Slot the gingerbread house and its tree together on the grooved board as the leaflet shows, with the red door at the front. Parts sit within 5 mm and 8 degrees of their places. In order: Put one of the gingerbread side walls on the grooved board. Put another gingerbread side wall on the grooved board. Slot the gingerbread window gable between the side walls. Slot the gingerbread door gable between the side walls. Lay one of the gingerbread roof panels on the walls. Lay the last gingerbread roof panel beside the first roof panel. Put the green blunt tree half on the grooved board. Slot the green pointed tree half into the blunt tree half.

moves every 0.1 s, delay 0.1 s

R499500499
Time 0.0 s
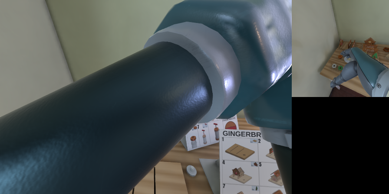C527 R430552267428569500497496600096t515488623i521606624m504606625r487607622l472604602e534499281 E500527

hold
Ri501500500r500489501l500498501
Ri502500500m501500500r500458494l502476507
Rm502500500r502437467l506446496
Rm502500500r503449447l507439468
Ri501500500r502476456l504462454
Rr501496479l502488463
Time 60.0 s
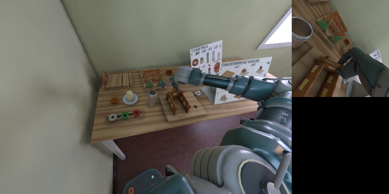C549 R548619370532594506479501598019t514529624i518562625m504563626r490540566l479539559e604558295 E474549

R490465501500498500500i503501500
R479463504500494500500
R461473508501489500500
R447487511501485500500e477482528
R440496512501481500500i501500500
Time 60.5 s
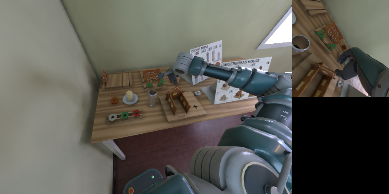C549 R539604372531595510470500595024t515527624i523566626m506566626r490540566l479539559e601555299 E474549

R441497512502479500500
R441500510501478500500
R441500510501477501500
R440500511501477501500
R441501512501477501500e466495523
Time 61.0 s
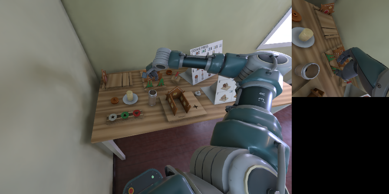C549 R507602379526594522436499577024t515527624i524566626m506566626r490540566l479539559e585547315 E474549

R441501512502478501500e463495522
R442500512502480501500e462497520
R447500510501483501500e463500517
R454500509501486501500e466502514
R465500507501490501500e473503510
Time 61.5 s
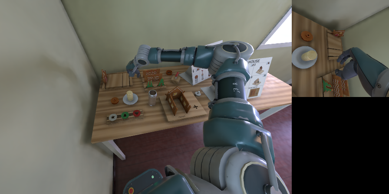C549 R477602386516594531412498548024t515527624i524566626m506566626r490540566l479539559e565544326 E474549

R475500504501494501500e480504507
R487500501500497501500e490502503
R495500499
hold
hold
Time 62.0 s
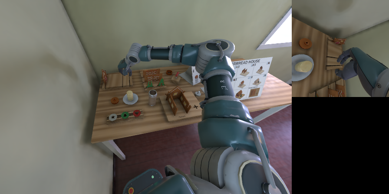C549 R465603389511594533408497539024t515527624i524566626m506566626r490540566l479539559e556545329 E474549

B501499500
B506496504
B516490510
B528484517
R499502502500500500500 B537478522
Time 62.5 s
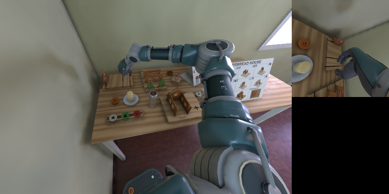C549 R465602390511594534408497539024t515527624i524566626m506566626r490540566l479539559e555545331 E474549

B543475525
B544474526
B542475525
B537478522
B529483517
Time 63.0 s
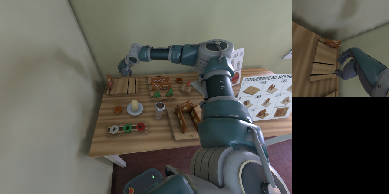C549 R465603389511594533408497539024t515527624i524566626m506566626r490540566l479539559e555545329 E474549

B518490511
hold
hold
hold
hold
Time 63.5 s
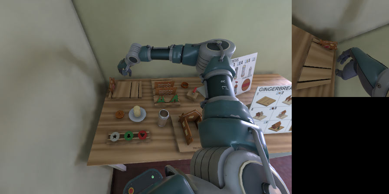C549 R465602388511594533408497539024t515527624i524566626m506566626r490540566l479539559e556544328 E474549

R500502502
hold
hold
hold
hold
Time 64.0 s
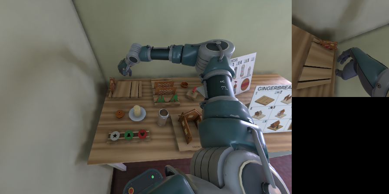C549 R465603389511594533408497539024t515527624i524566626m506566626r490540566l479539559e556545329 E474549

hold
R489500501500498500500
R477500504500494500500
R463501506501489500500
R455501508501485500500
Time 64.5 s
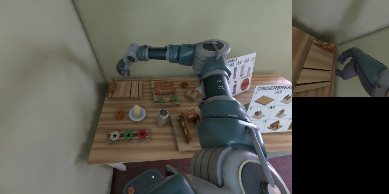C549 R460603390510594534406497535024t515527624i524566626m506566626r490540566l479539559e551546330 E474549

R450502509501483500500
R451503510501482500500
R457506508501484501500
R466507506501488501500
R478508504502493500500
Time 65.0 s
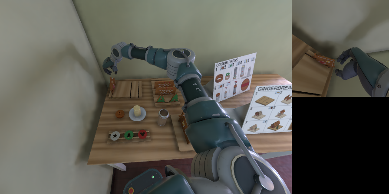C549 R436604396499593536400497506024t515527624i524566626m506566626r490540566l479539559e528554333 E474549

R487507501501496500500
R494505499
R498503498501499500500
hold
hold
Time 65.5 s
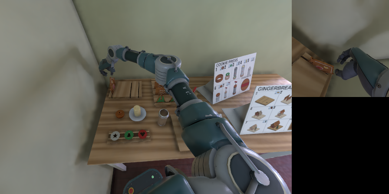C549 R429608397496593536400497498024t515527624i524566626m506566626r490540566l479539559e519559332 E474549

hold
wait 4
R500507497
R501516496e498508500
R501523497e496511500
R500524498e496514498
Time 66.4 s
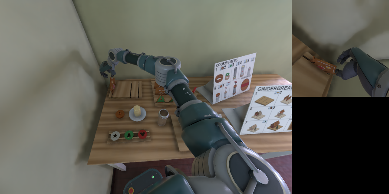C549 R429613397496593537400497498024t515527624i524566626m506566626r490540566l479539559e519561332 E474549

R499521497e494514499
R500515498e495510499
R500509497
R500502498
hold
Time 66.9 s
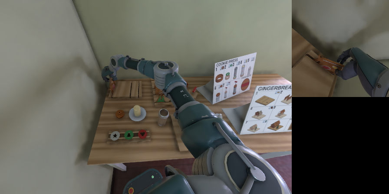C549 R429621397496593537400497498024t515527624i524566626m506566626r490540566l479539559e519565331 E474549

hold
Rt501507500i497494500m498494500
Rt502514500i497492500m498491501
Ri498492500m498491500
Ri499491498m499493499
hold
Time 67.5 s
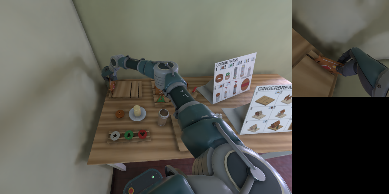C549 R429621397496593537400497498004t516539625i521558626m504558626r490540566l479539559e519565331 E474549

Rt500505498i500492498m500494498
Rt499508497i499490497m501493498
Rt499511495i499488496m501492497
Rt500515495i499486495m501492497
Rt500519493i499486494m500493496
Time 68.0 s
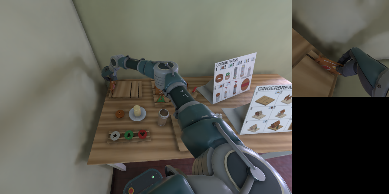C549 R429621397496593537400497498001t516537625i521553625m504553626r490540566l479539559e519565331 E474549

Rt500523492i499487494m500495496
hold
R500497498
R500488498t498505498i500498498m501500500
R503477497t498507497
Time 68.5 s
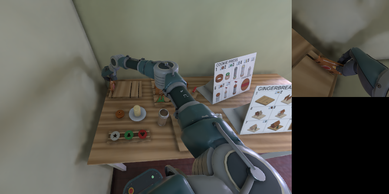C549 R429620397496593537400497498001t515538625i521554625m504555625r490540566l479539559e519565331 E474549

R515468492500504500500t498510496i499497498
R529465486500510500500t499513496i499494497m500497500e540468504
R539465482500514500500t500515495i499491497m499495499e548462501
R543468480500516500500t500517494i499488495m499492497
R544470480499517500500
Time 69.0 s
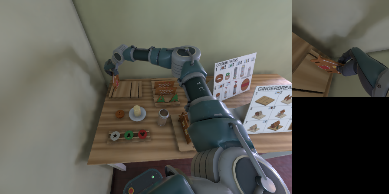C549 R442604391502593537401496513002t514539624i521555625m504557627r490540566l479539559e534551333 E474549

R543472480499516500500
R538475482499514500500t499503499i501496499m501498498
R533478484500511499500t499505498i502494499m502497497
R526483488500508499500t500508497i501491498m503496496e522489491
R518488491499505499500t501512496i500490497m502494496
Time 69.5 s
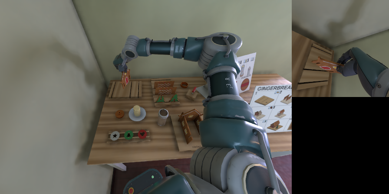C549 R463591383510593536407496538002t514537625i522554625m504556625r490540566l479539559e556540328 E474549

R509493495499503499500t502516495i499489495m501492496
Rt502519494i498489495m499491497
hold
hold
B499501499
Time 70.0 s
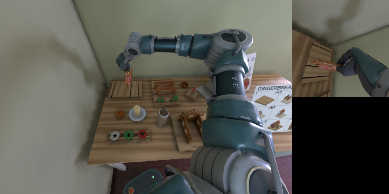C549 R467589381512593534409497541001t513537625i522552625m505555625r490540566l479539559e560537326 E474549

B493504493
B481510483
R500498495 B468517471
B457524461
B450528454
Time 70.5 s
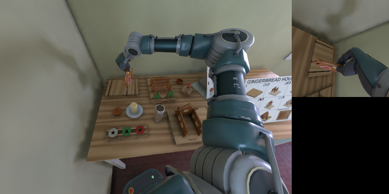C549 R467589380512593534409497541001t513537625i522552625m505555625r490540566l479539559e559537328 E474549

B448530452
B450529453
B456525459
B465519467
B477513478
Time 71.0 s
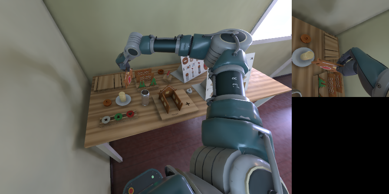C549 R467589382512593535409497541001t513537625i522552625m505555625r490540566l479539559e559537330 E474549

B490506490
hold
hold
hold
hold
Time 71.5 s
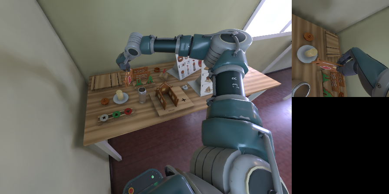C549 R467590382512593534409497541001t513537625i522552625m505555625r490540566l479539559e560537326 E474549

hold
hold
hold
hold
R510495494500503500500
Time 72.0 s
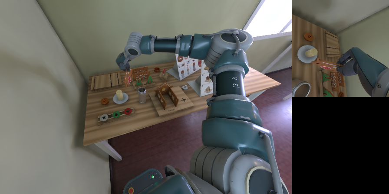C549 R467589381512593534409497541001t513537625i522552625m505555625r490540566l479539559e560537326 E474549

R523489489500506500500
R538483483500510500500
R547481479500514501500
R551482477500518501500
R553485477499520500500e538502476
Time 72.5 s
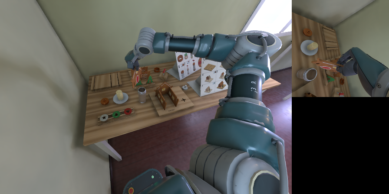C549 R485582374517593532417495556001t513537625i522552625m505555625r490540566l479539559e573537320 E474549

R554490476499521500500e538505474
R555495476499522500500
R556502476499522500500
R556509476499522500500
R554517477499521500500
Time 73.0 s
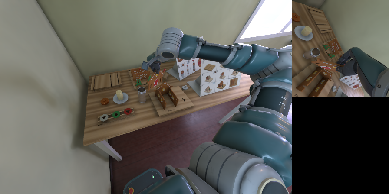C549 R515580362525594523445495583001t513537625i522552625m505555625r490540566l479539559e593542307 E474549

R550522478499519500500
R542525481499515499500
R533525485499511499500
R519522490499507499500
R508517495500504500500
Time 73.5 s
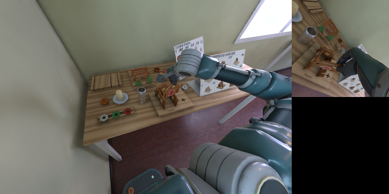C549 R537593353530595514470495595001t513537625i522552625m505555625r490540566l479539559e606556292 E474549

R501509498
R500504498
hold
hold
hold
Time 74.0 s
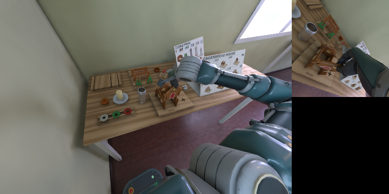C549 R538597352530595513472495596001t513537625i522552625m505555625r490540566l479539559e607558290 E474549

hold
hold
hold
R499499499
R499499500
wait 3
R498500500499506497500
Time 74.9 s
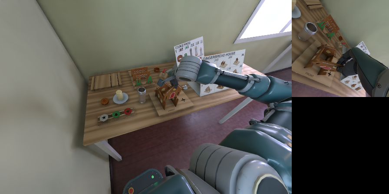C549 R538596352530595513472495596001t513537625i522552625m505555625r490540566l479539559e607558290 E474549

R497501501498512496500
R496501501498510497500
hold
R500499498500501499500
hold
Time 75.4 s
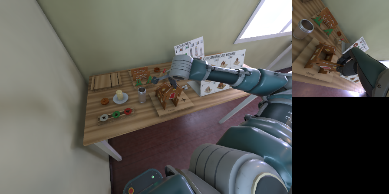C549 R538597353535594507484499599001t513537625i522552625m505555625r490540566l479539559e603554296 E474549

hold
hold
hold
hold
R499502499
R499505498
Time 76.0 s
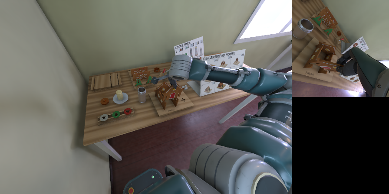C549 R538597353535593507484499599001t513537625i522552625m505555625r490540566l479539559e603553297 E474549

R499506498
R500506498
R500508499
R499510499
R499511498500500501500
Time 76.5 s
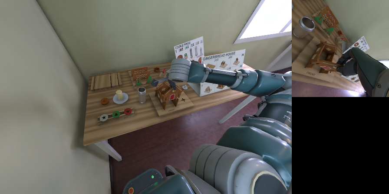C549 R538601353535593507484499599001t513537625i522552625m505555625r490540566l479539559e603554297 E474549

R500512498
R500512498
R499511498
R499508499
R499505499
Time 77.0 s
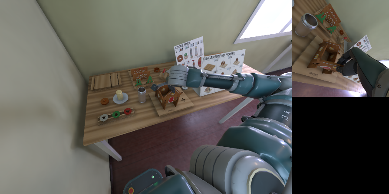C549 R538607353535594507484499599001t513537625i522552625m505555625r490540566l479539559e603555297 E474549

R499504499
R500504498
R500504498
R500505498
R499505498
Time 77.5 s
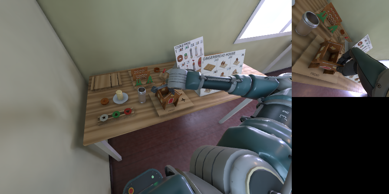C549 R538610353534594507484499599001t513537625i522552625m505555625r490540566l479539559e603555297 E474549

R499504499
R499502499
R499501499
hold
hold
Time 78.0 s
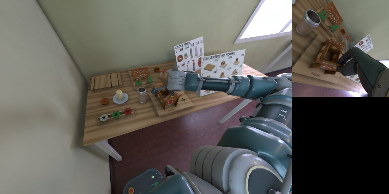C549 R538612353534594507484499599001t513537625i522552625m505555625r490540566l479539559e603556297 E474549

hold
R500504498
R500509498
R500511498
R499510499
R499510498
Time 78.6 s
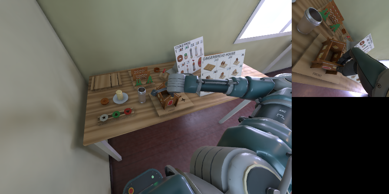C549 R538616353534594507484499599001t513537625i522552625m505555625r490540566l479539559e602556297 E474549

R499508498
R500504498
R500502498t500506498i499500499m499500500
Rt502510496i498501499m499499500
Rt503513495i498502499m498499500
